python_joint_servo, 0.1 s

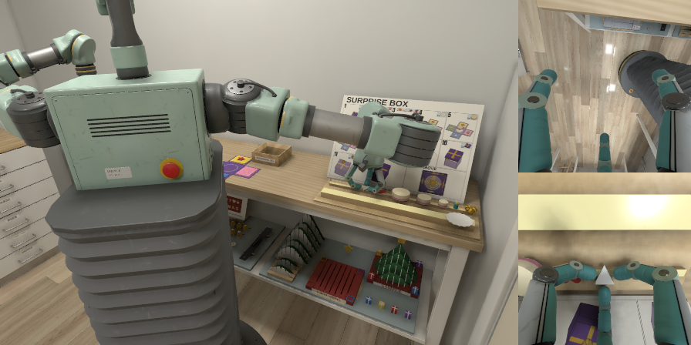R joints 112 117 -119 110 110 -103 4, 191 -601 836, 0 1 -100, 91 42 0, 27, tips 0 -21 133, 19 11 133, -19 11 132. L joints 103 52 -84 111 -122 128 -75, 438 265 1056, 0 0 -100, 0 -100 0, 142, tips 0 82 147, 71 -41 147, -71 -41 147. Torso joints 344. Base. Camera -653 -199 1342, 89 -6 -44, -9 -99 -4
right.servo_j([1.958, 2.039, -2.071, 1.924, 1.922, -1.797, 0.065])
right.gripper.move(0.027)
right.move_thumb(0.000, -0.021, 0.133)
right.move_index(0.019, 0.011, 0.133)
right.move_middle(-0.019, 0.011, 0.132)
left.servo_j([1.801, 0.915, -1.465, 1.946, -2.128, 2.233, -1.304])
left.gripper.move(0.142)
left.move_thumb(0.000, 0.082, 0.147)
left.move_index(0.071, -0.041, 0.147)
left.move_middle(-0.071, -0.041, 0.147)
torso.move(0.344)
base.move(0.000, 0.000, 0.000)

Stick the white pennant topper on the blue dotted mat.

right.servo_j([1.974, 2.042, -2.085, 1.922, 1.917, -1.800, 0.065])
right.gripper.move(0.025)
right.move_thumb(0.000, -0.020, 0.133)
right.move_index(0.017, 0.010, 0.132)
right.move_middle(-0.017, 0.010, 0.132)
left.servo_j([1.797, 0.916, -1.465, 1.947, -2.129, 2.230, -1.301])
torso.move(0.346)
